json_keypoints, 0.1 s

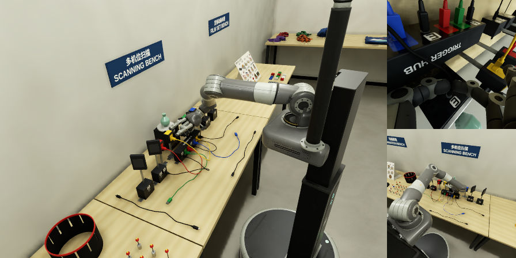R 722 148 103, 29 75 -59, -23 65 72, 1, tips 0 -14 158, 30 105 172, 0 10 161, -30 104 171. Base. Camera -272 1027 956, 60 -60 -52, -74 -67 -8
{"arm": {"points": [688.1, 58.0, 174.1, 724.8, 141.7, 95.6, 720.0, 155.1, 110.3], "thumb": [0.0, -14.2, 157.8], "index": [30.3, 104.5, 171.7], "middle": [0.0, 9.7, 160.7], "ring": [-30.3, 104.5, 171.2]}, "base": [0.0, 0.0, 0.000]}

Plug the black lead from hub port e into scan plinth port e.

{"arm": {"points": [693.1, 60.1, 173.0, 729.8, 143.8, 94.6, 725.2, 156.9, 109.0], "thumb": [0.0, -11.2, 156.5], "index": [30.3, 102.5, 171.7], "middle": [0.0, 4.4, 157.8], "ring": [-30.3, 102.5, 172.2]}, "base": [0.2, 0.0, 0.000]}
